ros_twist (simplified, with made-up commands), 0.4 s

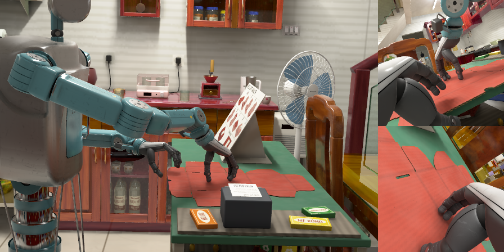R 609 41 17, 3 -9 -100, 91 41 -1, 59, tips 15 11 125, 20 87 125, 4 82 125. L 433 114 19, 49 -53 -70, -81 1 -58, 50, tips 15 -14 124, 21 -79 125, 4 -79 125. Base. Camera 565 -1669 510, -4 98 -19, 100 4 4

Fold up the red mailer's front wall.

right_twist: {linear: {x: 0.002, y: -0.001, z: 0.005}, angular: {x: 0.00, y: 0.00, z: 0.00}}
right_gripper: {position: 0.057}
right_thumb: {thumb_x: 0.000, thumb_y: 0.000, thumb_z: 0.000}
right_index: {index_x: 0.000, index_y: 0.000, index_z: 0.000}
right_middle: {middle_x: 0.000, middle_y: 0.000, middle_z: 0.000}
left_twist: {linear: {x: 0.059, y: -0.008, z: -0.002}, angular: {x: 0.00, y: 0.00, z: 0.00}}
left_gripper: {position: 0.051}
left_thumb: {thumb_x: 0.000, thumb_y: 0.000, thumb_z: 0.000}
left_index: {index_x: 0.000, index_y: 0.000, index_z: 0.000}
left_middle: {middle_x: 0.000, middle_y: 0.000, middle_z: 0.000}
cmd_vel: {linear: {x: 0.000, y: 0.000}, angular: {z: 0.000}}
